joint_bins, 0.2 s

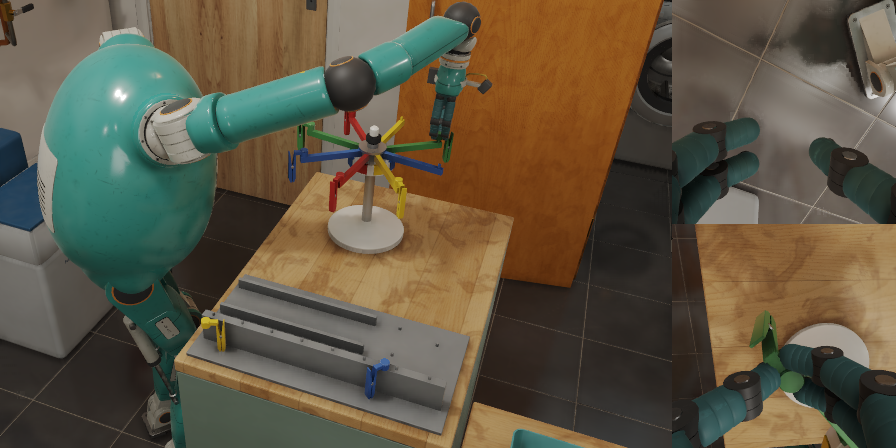R joints 119 62 -93 59 -69 103 -26, 557 -325 1134, -8 -5 -100, -68 -73 9, 1, tips 0 -9 144, 12 5 145, -12 12 145. L joints 17 39 -89 58 -148 18 -47, 66 331 372, -7 -6 -100, -36 -93 9, 30, tips 0 24 146, 12 -23 147, -12 -23 147. Torso joints 469. Base. Camera -249 -1404 1829, 38 72 -58, 90 -44 5

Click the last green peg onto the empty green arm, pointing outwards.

126 130 128 132 127 124 130 0 128 128 128 128 128 128 128 128 128 128 128 128 128 128 128 128 62 128 128 128 128 128 128 128 128 128 128 128 128 128
